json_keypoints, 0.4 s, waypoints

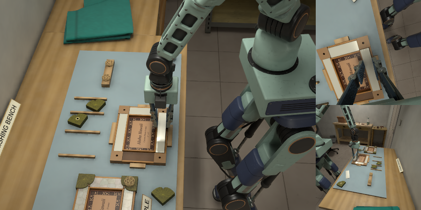R 374 68 53, -1 -8 -100, -99 16 0, 26. Base. Camera 457 893 1037, -6 -67 -74, -100 10 -1
{"arm": {"points": [375.7, 77.4, 172.7, 396.5, 64.5, 53.1, 351.5, 72.0, 53.1]}, "base": [0.0, 0.0, 0.000]}

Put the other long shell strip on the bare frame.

{"arm": {"points": [376.4, 78.4, 170.7, 401.9, 65.6, 50.8, 346.8, 74.4, 51.1]}, "base": [-0.1, 0.0, 0.000]}
